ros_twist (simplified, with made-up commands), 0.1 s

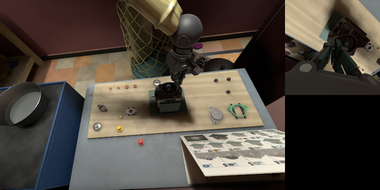R 631 -529 180, 1 0 -100, -47 -88 0, 4. Camera 785 -843 670, -39 29 -87, 74 67 -10

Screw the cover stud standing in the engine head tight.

twist: {linear: {x: 0.018, y: 0.015, z: 0.001}, angular: {x: -0.05, y: -0.03, z: -2.00}}
gripper: {position: 0.000}
